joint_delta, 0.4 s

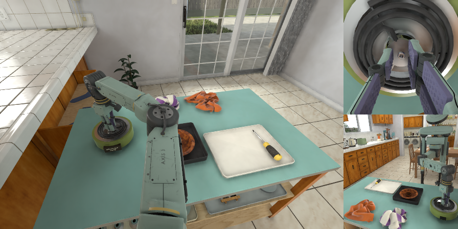R joints 27 89 -85 61 -93 94 164, 880 39 95, 0 0 -100, -76 65 0, 21. Torso joints 608. Base. Head -22 40. Camera 235 -32 642, 71 -29 -64, -37 -93 0

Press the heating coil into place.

R498491494496495491498500 B500500500
